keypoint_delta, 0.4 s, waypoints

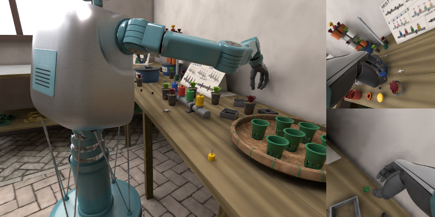R 473 225 948, 0 100 0, 91 0 40, 32, tips 15 23 124, 23 71 125, 6 70 125. L -141 144 1320, 0 100 0, -63 0 -78, 10, tips 15 -35 124, 24 -61 125, 7 -61 125. Base. Camera 1078, 0 34 94, 100 -1 0

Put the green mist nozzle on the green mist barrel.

R500575500505500502497499499t500500500i500500500m500500500 L500500501506500508493500492t501488496i499506497m500506498 B500500500
